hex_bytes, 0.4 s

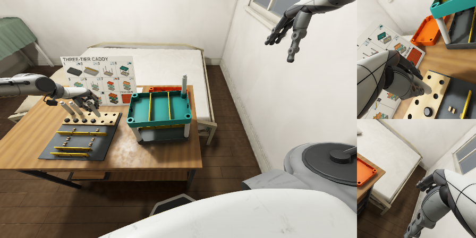R 323 182 432, 0 100 0, 1 0 100, 104, tips 9 -10 133, 25 112 135, 6 113 135, -11 113 131. L -451 486 454, 0 100 0, -60 0 -80, 14, tips 16 -38 136, 27 -69 136, 6 -68 136, -11 -43 71. Base. Head -17 52. Camera 625, 0 79 62, 100 0 0

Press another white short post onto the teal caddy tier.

8007FC7FE8008008000008008008008008008008008008008008008008457E7348800800800FEF800800800800800800800800800800800800800800800800800
